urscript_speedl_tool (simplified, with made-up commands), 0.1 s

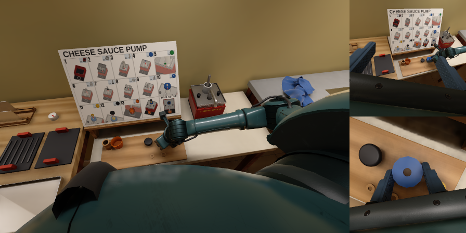R -49 613 341, -29 90 32, 73 0 68, 50. L -378 111 37, 20 40 89, 97 6 -24, 110. Base. Head -25 52. Camera 644, 0 79 62, 100 0 0

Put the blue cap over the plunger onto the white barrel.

right: speedl(in_tool([0.064, 0.017, -0.142, 0.04, 0.00, -0.08]), a=5)
right: rq_move(159)
left: speedl(in_tool([0.000, 0.000, 0.000, 0.00, 0.00, 0.00]), a=5)
left: rq_move(0)
set_base([0.000, 0.000, 0.00])
set_head([0.00, 0.00])
